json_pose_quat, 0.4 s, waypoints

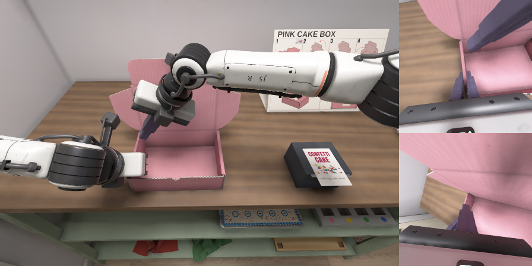R 499 151 979, 17 54 -83, 14 -84 -52, 0. L 449 181 901, 56 1 -83, 3 -100 0, 9. Base. Head 0 46. Camera 149 0 1342, 70 0 -72, 0 -100 0
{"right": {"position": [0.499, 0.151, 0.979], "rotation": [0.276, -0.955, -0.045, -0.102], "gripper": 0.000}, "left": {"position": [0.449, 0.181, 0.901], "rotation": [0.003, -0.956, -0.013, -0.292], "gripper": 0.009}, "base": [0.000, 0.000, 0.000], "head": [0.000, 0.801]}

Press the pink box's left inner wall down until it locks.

{"right": {"position": [0.501, 0.170, 0.942], "rotation": [0.284, -0.952, -0.046, -0.103]}, "left": {"position": [0.448, 0.182, 0.891], "rotation": [0.002, -0.959, -0.015, -0.283], "gripper": 0.007}}
